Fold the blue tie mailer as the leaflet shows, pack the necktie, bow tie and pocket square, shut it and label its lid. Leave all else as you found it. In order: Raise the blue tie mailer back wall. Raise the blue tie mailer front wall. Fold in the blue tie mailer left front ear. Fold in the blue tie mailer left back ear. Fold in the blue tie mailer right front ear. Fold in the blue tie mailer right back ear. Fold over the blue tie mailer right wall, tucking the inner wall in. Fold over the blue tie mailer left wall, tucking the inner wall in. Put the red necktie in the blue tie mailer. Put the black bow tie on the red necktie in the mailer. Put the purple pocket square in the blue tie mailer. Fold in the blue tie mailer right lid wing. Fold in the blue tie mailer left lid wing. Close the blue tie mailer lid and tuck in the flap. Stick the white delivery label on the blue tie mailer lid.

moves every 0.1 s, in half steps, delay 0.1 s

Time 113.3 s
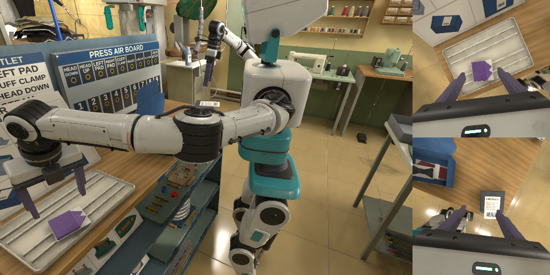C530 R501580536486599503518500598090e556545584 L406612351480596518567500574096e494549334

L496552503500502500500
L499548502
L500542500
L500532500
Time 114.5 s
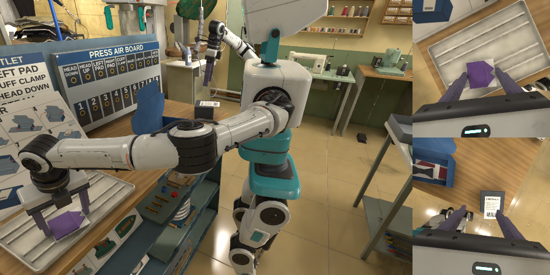C530 R501580536486599503518500598090e556546584 L405629351481596518568500573086e493555334

L500500500500500500495
hold
L500500500500500500495
hold
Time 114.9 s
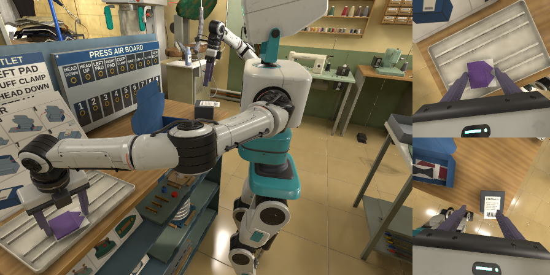C530 R501580536486599503518500598090e556546584 L405629351481596518568500573080e493555334

L500500500500500500495
L500500500500500500505
L500500500500500500505
L500496500500500500505
L500482500500500500505
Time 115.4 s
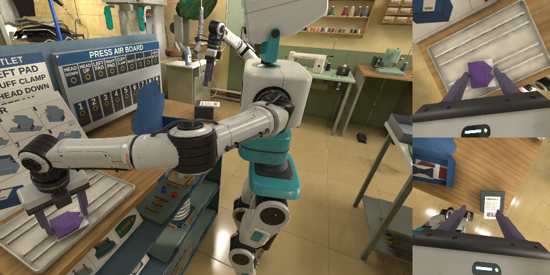C530 R501580536486599503518500598090e556546584 L405629351481596518568500573077e493555334

L498464499500500500505
L500448500500500500505
L500462500500500500505
L500488500500500500505
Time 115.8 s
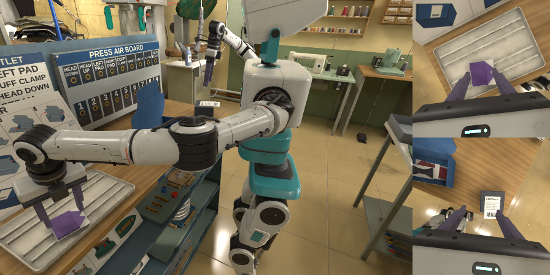C530 R501580536486599503518500598090e556546584 L405621351480596518568500573067e493553334

L500500500500500500505
L500500500500500500505
L500500500500500500505
L500500500500500500505
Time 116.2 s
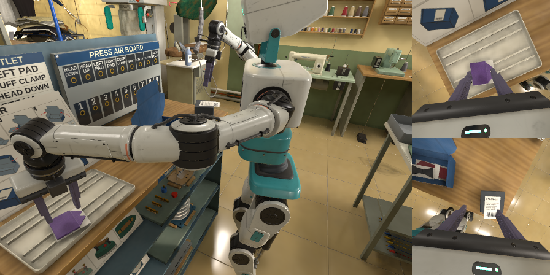C530 R501580536486599503518500598090e556546584 L405619351480596518568500573057e493552334

L500500500500500500505
L500500500500500500505
L500500500500500500505
L500500500500500500505
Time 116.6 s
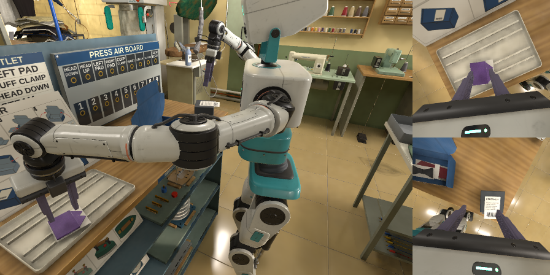C530 R501580536486599503518500598090e556546584 L405619351480596518568500573047e493552334

L500500500500500500505
L500500500500500500505
L500500500500500500510
hold
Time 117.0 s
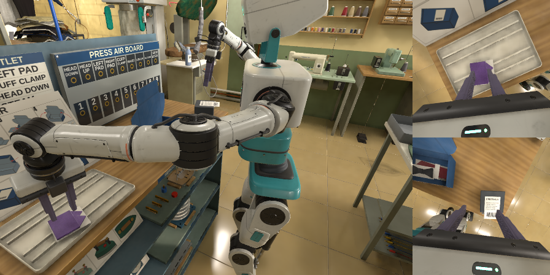C530 R501580536486599503518500598090e556546584 L405619351480596518568500573037e493552334

L500500500500500500540
L502498501501502498540
L502498501499502497540
L499498502498500499538
hold
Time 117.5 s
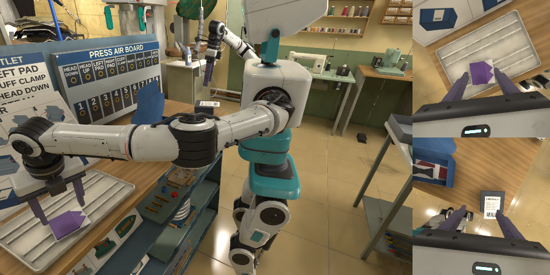C530 R501580536486599503518500598090e556546584 L405619351481597518569500573077e493552335

L500500500
hold
hold
hold
hold
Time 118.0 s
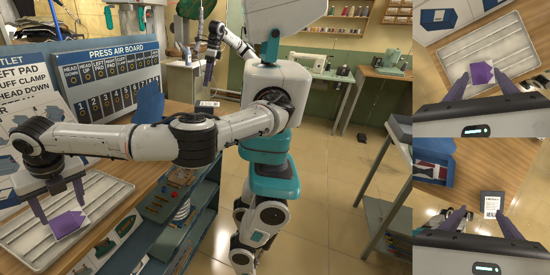C530 R501580536486599503518500598090e556546584 L405619351481597517569500573080e493552335

hold
hold
L492520507
L484538515
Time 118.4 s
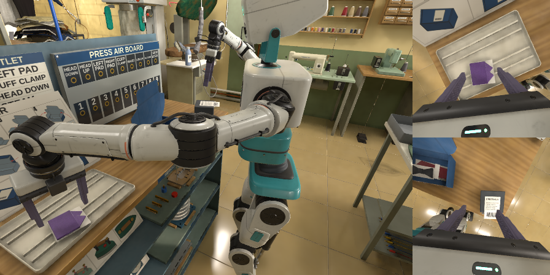C530 R501580536486599503518500598090e556545584 L404621352481597518569500573096e492553335

L487540514
L496532505
L500524500
L500518500
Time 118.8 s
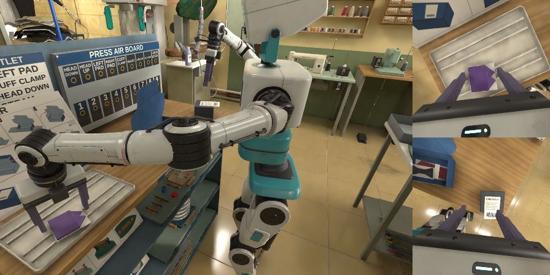C530 R501580536486599503518500598090e556546584 L403628354481597518569500573096e490556337

L500510500
L500504500500500500495
hold
hold
hold
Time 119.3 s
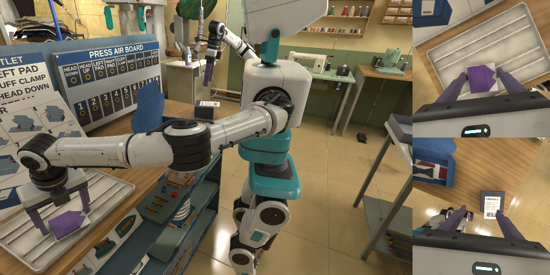C530 R501580536486599503518500598090e556546584 L403630354481597518569500573096e490556337

hold
L500500500500500500495
hold
L500500500500500500495
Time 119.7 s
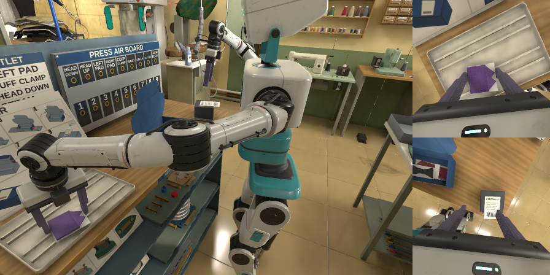C530 R501580536486599503518500598090e556546584 L403630354481597518569500573086e490556337

hold
L500500500500500500495
hold
L500500500500500500495
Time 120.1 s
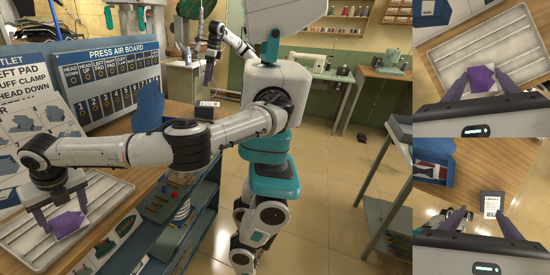C530 R501580536486599503518500598090e556546584 L403629354481597518569500573081e490556337

hold
L500500500500500500495
L500500500500500500505
L500500500500500500505
L500500500500500500505
L500500500500500500505
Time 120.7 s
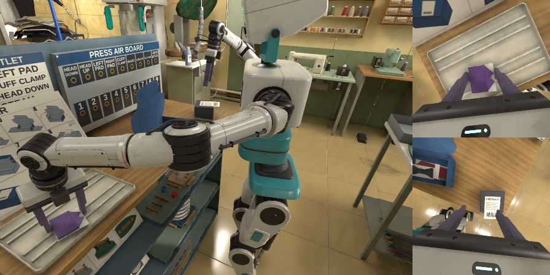C530 R501580536486599503518500598090e556546584 L403629354481597518569500573076e490556337

L500500500500500500505
L500500500500500500505
hold
L500498500500500500505
L500486500
L500468500
L500446500500500500505
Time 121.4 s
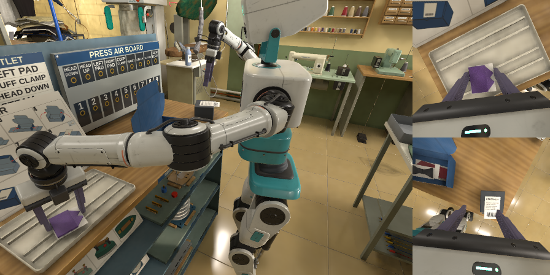C530 R501580536486599503518500598090e556546584 L403626354481597518569500573074e490555337

L500434500
L503456499
hold
L500502500500500500505
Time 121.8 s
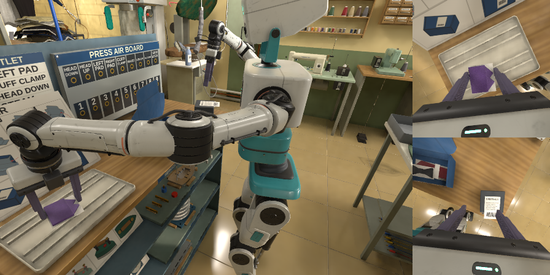C530 R501580536486599503518500598090e556545584 L403617354481597518569500573074e491552337

hold
L503498508500502500500
L518484542500510500500
L536470579499518502500
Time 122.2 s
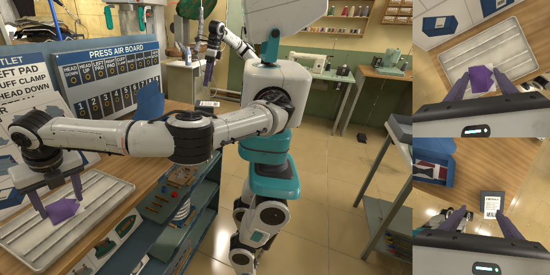C530 R501580536486599503518500598090e556546584 L404617355481597518570500571074e491552337

L548472596499520502500e518478486
L552478600500522500500e512480493
L555484599502522501500
L557486600502522501500
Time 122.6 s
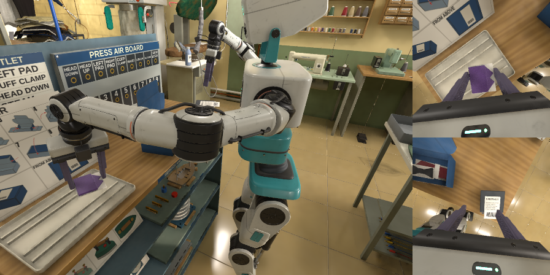C530 R501580536486599503518500598090e556546584 L414611377482596520580503559074e495548334

L560486597500524500500
L562486598500524500500
L563486596502522501500
L564488594502522501500
